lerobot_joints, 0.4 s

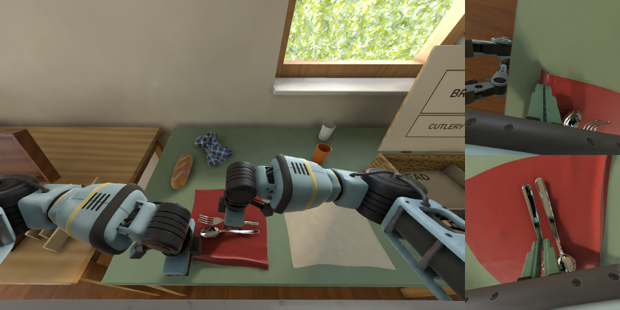R joints 94 18 -87 109 70 -87 4, 393 5 34, -1 11 -99, -100 7 2, 7. L joints 97 37 -99 135 66 -87 10, 298 122 18, -1 0 -100, 100 1 -1, 2. Torso joints 420. Base. Head 0 45. Camera 188 0 530, 71 0 -70, 0 -100 0
{"right_j1.pos": 93.5, "right_j2.pos": 17.9, "right_j3.pos": -86.6, "right_j4.pos": 108.5, "right_j5.pos": 69.8, "right_j6.pos": -86.8, "right_j7.pos": 3.6, "right_grip.pos": 6, "left_j1.pos": 96.6, "left_j2.pos": 36.9, "left_j3.pos": -99.1, "left_j4.pos": 135.1, "left_j5.pos": 65.6, "left_j6.pos": -86.5, "left_j7.pos": 10.4, "left_grip.pos": 2, "t1.pos": 419.7, "forward.pos": 0.0, "left.pos": 0.0, "turn_left.pos": 0.0, "pan.pos": 0.1, "tilt.pos": 44.8}

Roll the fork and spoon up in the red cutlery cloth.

{"right_j1.pos": 93.9, "right_j2.pos": 17.9, "right_j3.pos": -86.9, "right_j4.pos": 110.2, "right_j5.pos": 70.5, "right_j6.pos": -87.0, "right_j7.pos": 0.1, "right_grip.pos": 0, "left_j1.pos": 96.6, "left_j2.pos": 36.9, "left_j3.pos": -99.1, "left_j4.pos": 135.1, "left_j5.pos": 65.5, "left_j6.pos": -86.5, "left_j7.pos": 10.5, "left_grip.pos": 0, "t1.pos": 419.8, "forward.pos": 0.0, "left.pos": 0.0, "turn_left.pos": 0.0, "pan.pos": 0.1, "tilt.pos": 44.9}
